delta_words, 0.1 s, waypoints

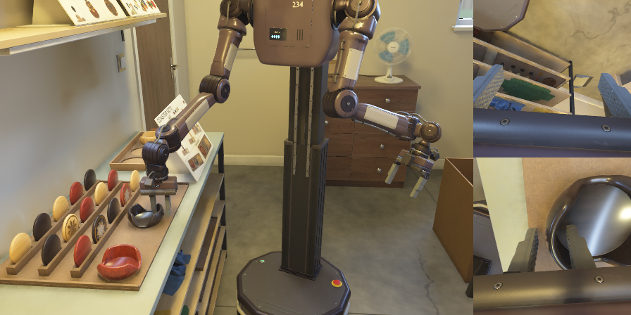R -259 657 1179, 0 100 0, -100 0 2, 32. L 554 626 1272, -42 89 -17, 37 0 -93, 110. Base. Camera 696, -1 37 93, 100 2 0

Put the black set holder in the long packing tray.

R right 0 ccw 1 close 32 L right 0 tipaway 0 B500499500
